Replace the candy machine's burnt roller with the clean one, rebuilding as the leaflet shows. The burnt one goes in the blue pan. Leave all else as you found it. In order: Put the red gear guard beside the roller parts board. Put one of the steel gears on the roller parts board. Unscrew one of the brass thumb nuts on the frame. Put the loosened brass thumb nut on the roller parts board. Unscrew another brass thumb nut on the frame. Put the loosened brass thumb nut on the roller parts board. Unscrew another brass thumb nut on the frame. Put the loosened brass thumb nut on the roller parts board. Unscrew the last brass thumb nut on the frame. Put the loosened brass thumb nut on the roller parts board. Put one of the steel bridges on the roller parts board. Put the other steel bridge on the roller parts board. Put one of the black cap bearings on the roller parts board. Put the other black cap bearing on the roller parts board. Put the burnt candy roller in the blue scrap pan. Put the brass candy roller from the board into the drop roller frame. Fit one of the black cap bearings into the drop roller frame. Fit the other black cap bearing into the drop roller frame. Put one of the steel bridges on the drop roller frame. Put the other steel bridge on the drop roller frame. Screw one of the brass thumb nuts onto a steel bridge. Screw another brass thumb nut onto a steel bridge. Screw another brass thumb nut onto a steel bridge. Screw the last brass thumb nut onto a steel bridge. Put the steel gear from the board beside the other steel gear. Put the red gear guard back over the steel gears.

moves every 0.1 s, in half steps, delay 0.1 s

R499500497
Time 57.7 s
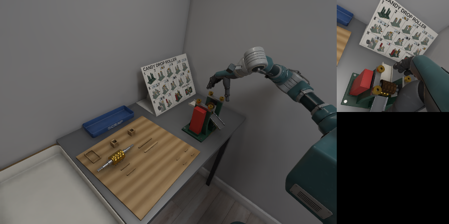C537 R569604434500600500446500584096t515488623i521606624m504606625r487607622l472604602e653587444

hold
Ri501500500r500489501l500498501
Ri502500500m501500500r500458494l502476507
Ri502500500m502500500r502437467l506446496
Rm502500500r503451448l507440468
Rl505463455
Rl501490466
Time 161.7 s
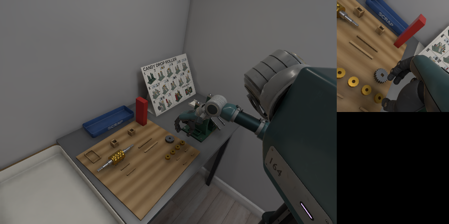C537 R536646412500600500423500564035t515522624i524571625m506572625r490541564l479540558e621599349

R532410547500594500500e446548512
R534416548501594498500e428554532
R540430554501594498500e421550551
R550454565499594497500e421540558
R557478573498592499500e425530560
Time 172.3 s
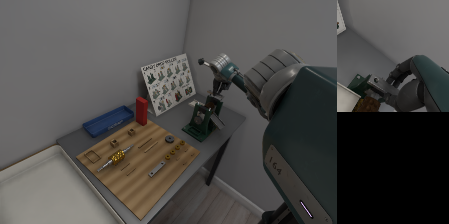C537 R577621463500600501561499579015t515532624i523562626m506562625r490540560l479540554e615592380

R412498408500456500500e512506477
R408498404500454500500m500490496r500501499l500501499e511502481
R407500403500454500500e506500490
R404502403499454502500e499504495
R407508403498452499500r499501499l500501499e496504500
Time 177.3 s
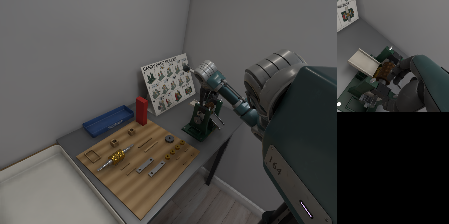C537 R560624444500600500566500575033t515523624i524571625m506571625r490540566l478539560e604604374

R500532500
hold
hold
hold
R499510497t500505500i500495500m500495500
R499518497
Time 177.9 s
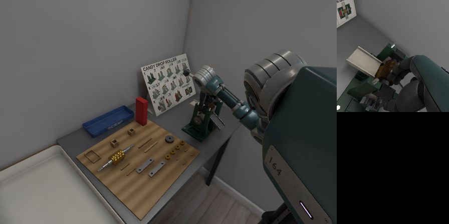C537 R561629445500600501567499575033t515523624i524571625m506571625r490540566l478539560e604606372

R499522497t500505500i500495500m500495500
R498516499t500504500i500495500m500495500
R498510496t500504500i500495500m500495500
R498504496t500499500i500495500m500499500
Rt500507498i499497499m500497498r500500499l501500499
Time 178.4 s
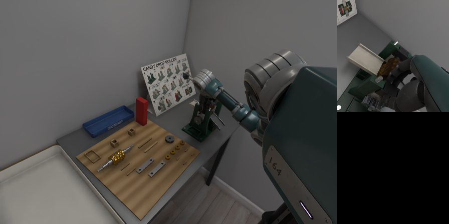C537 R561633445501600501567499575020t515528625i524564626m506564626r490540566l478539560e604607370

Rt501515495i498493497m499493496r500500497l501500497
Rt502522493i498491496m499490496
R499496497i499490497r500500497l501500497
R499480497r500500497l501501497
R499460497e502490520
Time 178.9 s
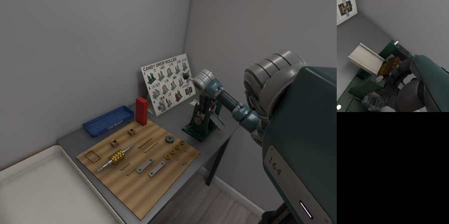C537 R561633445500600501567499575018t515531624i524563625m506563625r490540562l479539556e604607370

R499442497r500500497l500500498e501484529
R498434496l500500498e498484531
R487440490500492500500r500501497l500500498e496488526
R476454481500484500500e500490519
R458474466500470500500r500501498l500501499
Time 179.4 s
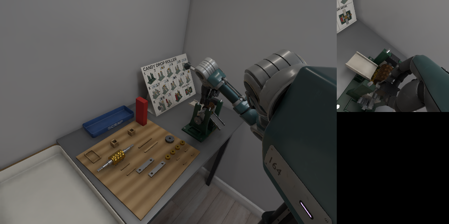C537 R560620444500600501564499577018t515531624i524563625m506563625r490540558l479540553e604604375

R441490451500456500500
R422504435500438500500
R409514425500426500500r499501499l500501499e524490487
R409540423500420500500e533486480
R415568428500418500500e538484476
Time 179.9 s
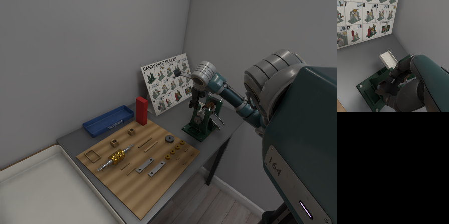C537 R542619430501600501521499598018t515531624i524563625m506563625r490542557l478541551e607602374

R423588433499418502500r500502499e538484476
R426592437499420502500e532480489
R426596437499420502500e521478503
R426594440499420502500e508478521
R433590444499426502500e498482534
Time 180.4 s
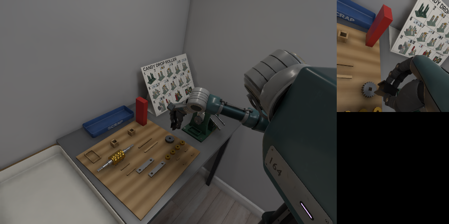C537 R523641414501600501453500588018t515531624i524563625m506563625r490543556l478542551e615598371

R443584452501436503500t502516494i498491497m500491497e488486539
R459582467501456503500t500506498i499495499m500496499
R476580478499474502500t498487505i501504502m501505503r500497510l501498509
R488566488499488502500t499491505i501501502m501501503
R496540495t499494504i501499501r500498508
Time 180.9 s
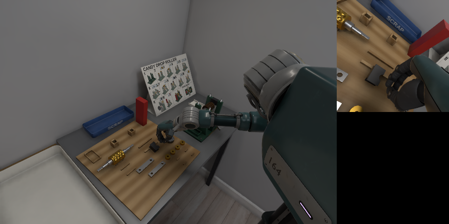C537 R512662405500600500422500562000t515541622i523557624m506556623r490541561l479540556e612597377

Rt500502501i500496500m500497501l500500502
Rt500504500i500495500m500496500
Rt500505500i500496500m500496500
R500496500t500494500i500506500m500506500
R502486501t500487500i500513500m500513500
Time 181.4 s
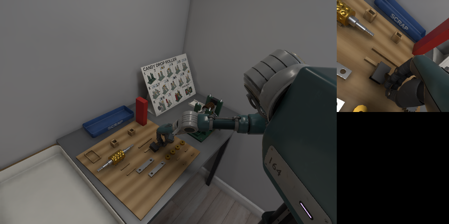C537 R512665405500600500421500561000t515540624i524553625m507553625r490540566l479539560e611598376

R502476501504500498500t500482500i500518500m500518500
R498472499511502493500t500482500i500518500m500518500
R489474496522504487500t500483500i500517500m500517500
R480474490534506483500
R474478485543506479500
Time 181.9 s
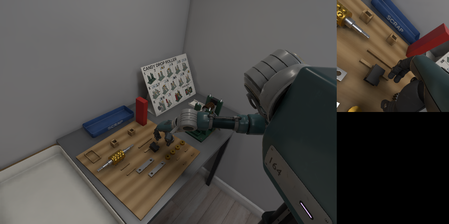C537 R511660406506599510422498563047t515516624i524578625m507578625r490540566l479539560e610599376

R471492478546508478500
R467510473547508476500
R465520472547506476500
R465520472548506477500e426544472
R467520473547506479500
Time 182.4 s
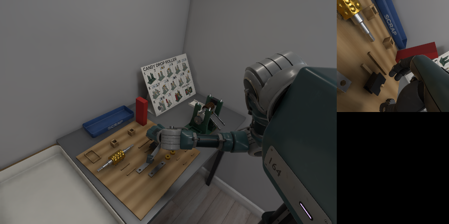C537 R504660401528582549425487564054t515512624i524581625m507581625r490540566l479539560e592615366

R469520474543506482500
R476518478536504486500
R484512484525502489500
R493504491513500494500
hold
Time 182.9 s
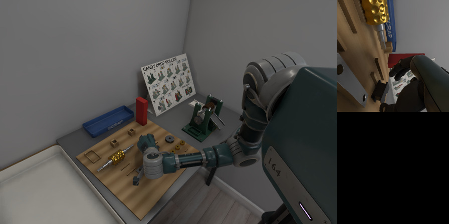C537 R498663398538563568425478562054t515512624i524581625m507581625r490540566l479539560e579620360

hold
R503500499
hold
hold
R503500499
hold
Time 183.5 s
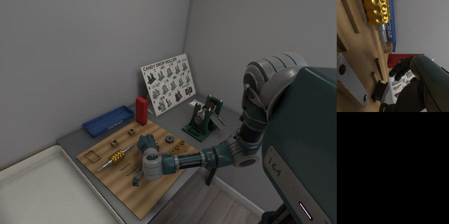C537 R499663398538563568424478562054t515512624i524581625m507581625r490540566l479539560e580620361

R503500499
hold
hold
R504512505503500499500
R507524511504502498500
R510526515
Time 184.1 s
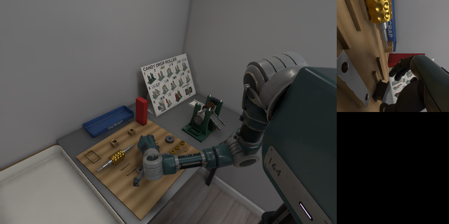C537 R500666399539561569424478562054t515512624i524581625m507581625r490540566l479539560e580620361

R510520515
R508512510
hold
hold
hold
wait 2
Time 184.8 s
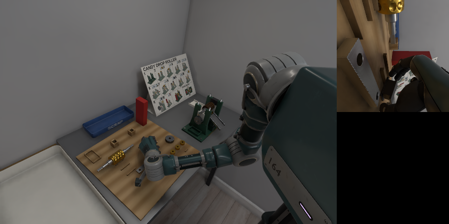C537 R501668402539561569425478562054t515512624i524581625m507581625r490540566l479539560e580620361

R499498497
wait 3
Rt500505500i500497500m500497500
R500498500501500498500t500507500i500495500m500495500
Ri500495500
Rt500504500i500495500m500495500
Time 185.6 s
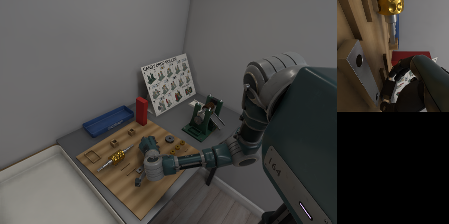C537 R501668401539561569425478562048t515516624i524579625m507579625r490540566l479539560e580620361

Rt500504500i500495500m500495500
Ri500495500m500495500
Rt499500500i500495500m500495500
R501496498t500499500i500495500m500501500
R503480499i500495500
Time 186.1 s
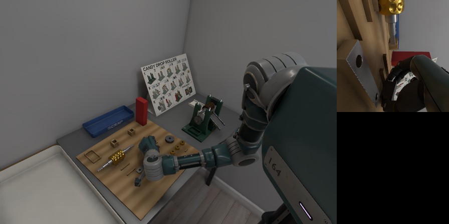C537 R501668402540561569424479562036t515520625i524571625m507572625r490540566l479539560e579620361

R503464499500500504500i500495500
R504462500498504515500i500495500
R509470501495508532500i500495500
R514478504492516553500i500494500e538492495
R519480507489522570500i500494500e544484512
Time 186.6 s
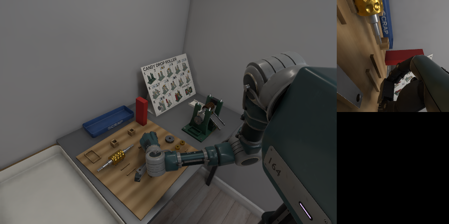C537 R501662402534566567429472564035t515519625i524564626m507574625r490540566l479539560e583619361

R523482509483530580500t500503500i500499500e548482510
R523484512478532584500t501511498i499497498m499496499r500500499l500500499e547478514
R523492512473536584500t501518496i498494497m499493498r500500497l500500497e543478509
R524500510469536579500t502521495i498490496m499491497l501500497e542476511
R523508512463538578500t502514497i498489497m500496499r500500497e539476512
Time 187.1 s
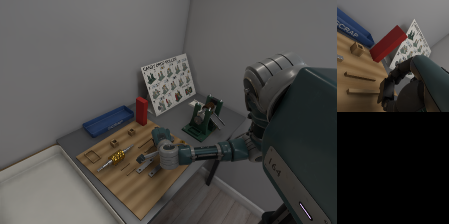C537 R505659404496586551475450583029t515522624i524563626m506570624r490540565l478539559e595614363

R522516511458536575500t502506500i499490498m500501501r500500497l501501498e540478503
R522520511455536571500i498489497l501500498e541474510
R521520508455532564500t503507499i498490497r500500497l500500498e540474503
R516514507461526549500t503509498l500500498e532480501
R511510504471518534500t503512498m500499500r500501497l500500498e524484503
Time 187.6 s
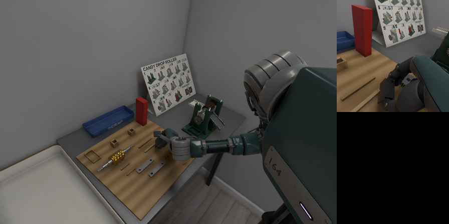C537 R509662406453584528527484595028t514522625i524562626m506568624r490540560l479540555e605608365

R504504500484510519500t502510498i499493498m501500500l500501498e511488509
Ri499492498r500501498l500501498
Rr500501498
Rt502508498l500501499
hold
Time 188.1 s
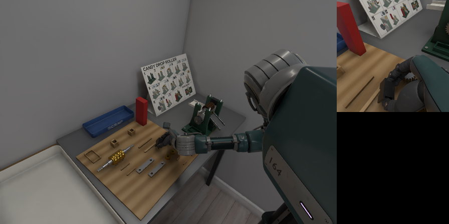C537 R510664406441578521536502593028t515523624i524563626m507568624r490541557l478541552e608606365

Ri498491497m499500500r499502499l500501499
hold
R498500499
hold
hold
